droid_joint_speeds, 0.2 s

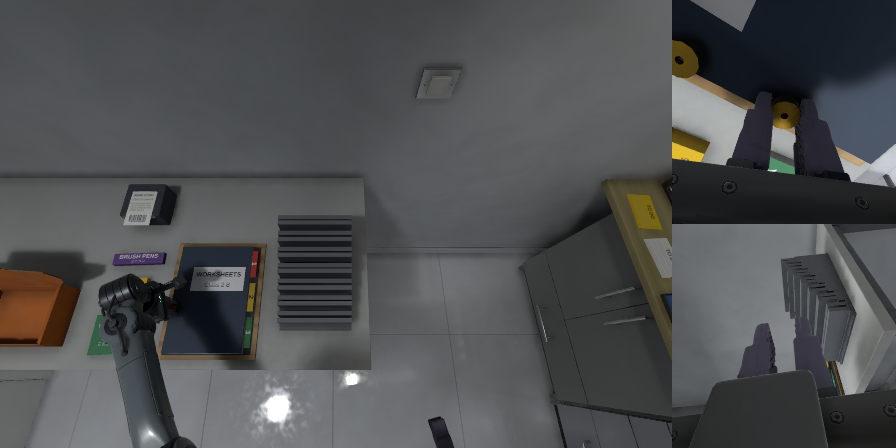R joints -44 35 -57 88 71 43 120, 108 -209 151, 97 25 -3, 0 -10 -99, 20. L joints -2 0 33 87 -7 -85 84, 359 451 43, 0 0 -100, -93 -35 0, 22. Torso joints 618. Base. Head 0 66. Camera 220 1 922, 41 0 -91, 0 -100 0

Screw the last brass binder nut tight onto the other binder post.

[-0.01, 0.01, 0.00, 0.02, 0.00, 0.00, -0.01, 0.79, -0.01, 0.17, 0.14, -0.08, -1.53, 0.04, -0.70, 1.00, -0.004, 0.000, 0.000, 0.00, 0.00, 0.00]
